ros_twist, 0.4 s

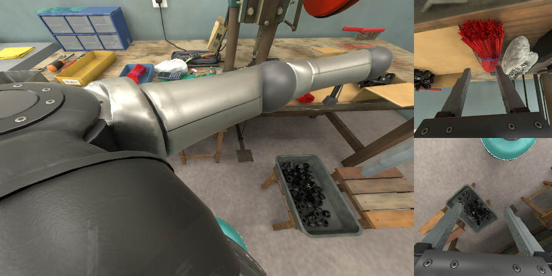R 317 -129 130, 0 0 -100, 0 100 0, 80. L 692 102 54, 64 45 -62, -60 80 -5, 46. Camera 65 50 343, 44 41 -80, 68 -74 0

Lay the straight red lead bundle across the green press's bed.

right_twist: {linear: {x: 0.000, y: 0.000, z: 0.000}, angular: {x: 0.00, y: 0.00, z: 0.00}}
right_gripper: {position: 0.080}
left_twist: {linear: {x: 0.000, y: 0.029, z: -0.061}, angular: {x: 0.00, y: 0.00, z: 0.00}}
left_gripper: {position: 0.046}
